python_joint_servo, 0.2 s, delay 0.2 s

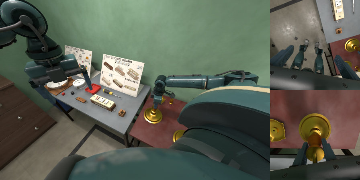R joints 38 76 -61 107 72 -72 166, 367 -395 141, 0 0 -100, -70 71 0, 36. L joints 107 17 -86 94 -73 98 -102, 416 14 442, 0 0 -100, 0 -100 0, 110. Torso joints 479. Base. Camera 99 -45 672, 61 -40 -68, -54 -84 0
right.servo_j([0.656, 1.326, -1.068, 1.873, 1.255, -1.261, 2.906])
right.gripper.move(0.036)
left.servo_j([1.872, 0.297, -1.504, 1.637, -1.270, 1.702, -1.772])
left.gripper.move(0.110)
torso.move(0.479)
base.move(0.000, 0.000, 0.000)

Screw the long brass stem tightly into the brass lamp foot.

right.servo_j([0.656, 1.325, -1.067, 1.872, 1.256, -1.262, 2.916])
right.gripper.move(0.046)
